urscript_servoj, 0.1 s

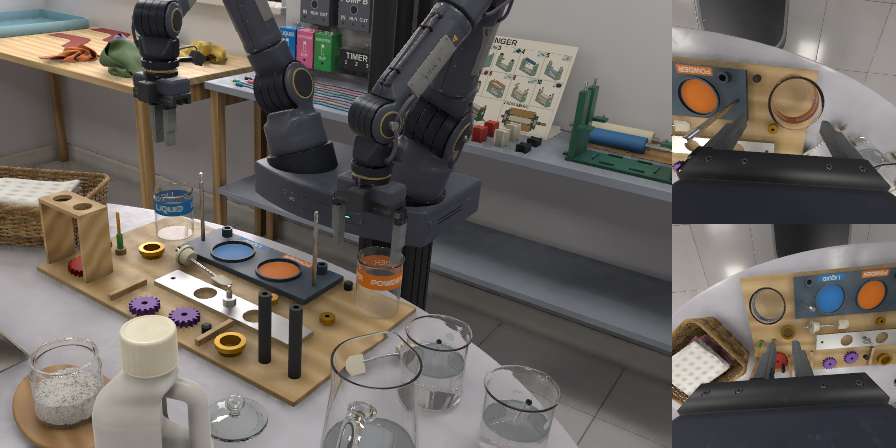R joints -1 15 11 104 -24 66 22, 419 -203 971, 1 0 -100, 0 100 0, 22. L joints 3 18 0 120 -29 45 18, 376 249 867, 0 0 -100, 0 100 0, 106. Torso joints 461. Base. Camera 1292 822 1385, -75 -52 -41, -59 81 5
servoj([-0.0131, 0.2704, 0.1836, 1.8172, -0.4273, 1.1562, 0.3844]) # right
rq_move(204) # right
servoj([0.0534, 0.3159, -0.0036, 2.0875, -0.5037, 0.7811, 0.3114]) # left
rq_move(9) # left
set_torso([0.461])
set_base([0.000, 0.000, 0.0000])

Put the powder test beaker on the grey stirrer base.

servoj([0.0630, 0.3001, -0.0076, 2.1059, -0.5052, 0.7742, 0.3012]) # left
set_base([0.000, 0.000, 0.0004])
